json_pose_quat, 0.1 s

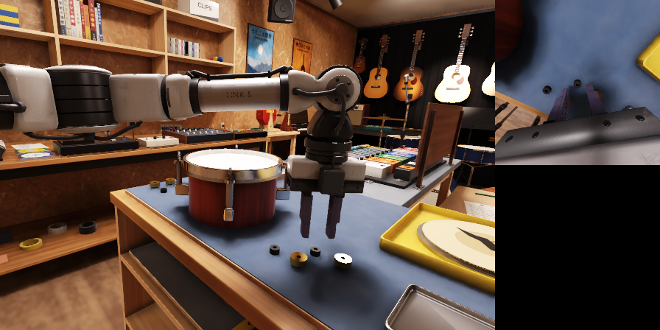R 858 -175 59, 0 -1 -100, 71 -70 1, 32. Base. Camera 481 -368 263, 70 67 -24, 70 -71 5
{"arm": {"position": [0.858, -0.175, 0.059], "rotation": [0.003, 0.922, 0.386, 0.000], "gripper": 0.032}, "base": [0.000, 0.000, 0.000]}

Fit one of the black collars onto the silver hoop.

{"arm": {"position": [0.858, -0.175, 0.056], "rotation": [0.003, 0.931, 0.366, 0.000]}}
